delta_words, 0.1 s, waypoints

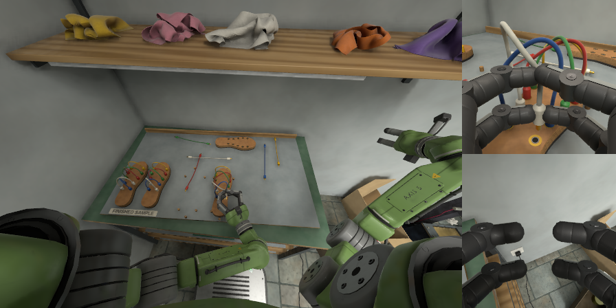R 584 396 377, 39 58 72, 88 0 -47, 22, tips 19 -19 131, 18 19 130, -18 19 131, -18 -19 131. L -26 629 289, -45 4 89, 89 0 45, 0, tips 22 3 129, 18 -7 133, -18 -10 131, -18 11 131. Base. Camera 726, 0 78 62, 100 0 0

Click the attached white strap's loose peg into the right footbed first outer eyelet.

R right 0 tipaway 0 open 1t500500500i500500500m500501500r500500500 L left 2 down 11 away 4 tipaway 0t496475474i500540454m500539461r500461460 B500500500
